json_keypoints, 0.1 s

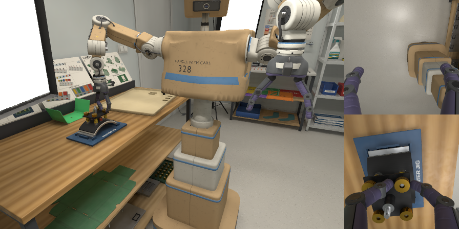R 260 -454 124, 0 0 -100, 17 98 0, 27, tips 0 -22 146, 0 21 146. L 389 332 284, 0 0 -100, 0 -100 0, 126, tips 0 75 146, 0 -74 147. Base. Camera 976 291 485, -83 -41 -38, -43 90 -2
{"right": {"points": [259.2, -454.0, 243.6, 255.6, -477.0, 123.5, 263.7, -430.7, 123.6], "thumb": [0.0, -22.1, 145.7], "index": [0.0, 21.5, 146.3]}, "left": {"points": [389.0, 332.3, 404.5, 388.8, 259.2, 284.5, 388.7, 405.3, 284.5], "thumb": [0.0, 74.6, 146.0], "index": [0.0, -74.0, 146.6]}, "base": [0.0, 0.0, 0.000]}

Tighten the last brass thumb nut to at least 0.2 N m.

{"right": {"points": [259.9, -454.1, 244.0, 265.5, -474.1, 123.9, 254.6, -433.3, 124.1], "thumb": [0.0, -18.1, 145.8], "index": [0.0, 17.5, 146.3]}, "left": {"points": [389.0, 332.3, 404.5, 388.9, 259.2, 284.5, 388.8, 405.3, 284.4]}, "base": [0.1, 0.0, 0.000]}
